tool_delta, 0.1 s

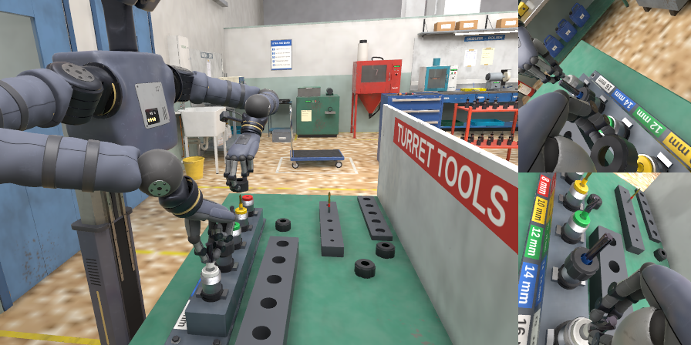R -109 338 584, 0 100 0, 58 0 81, 7, tips 15 34 124, 24 56 126, 5 55 125, -10 43 56, -22 42 51. L -66 293 876, 0 100 -1, 43 1 90, 42, tips 15 -13 124, 24 -70 125, 6 -70 126, -10 -43 56, -22 -42 51. Base. Camera 494, -1 29 96, 100 4 0

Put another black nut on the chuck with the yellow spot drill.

R500500500500500500493t501515495i498492497m501493497r500499500l501500500 L501500513500500500485t500478496i499510497m500511496r500500500l501501501 B500500500
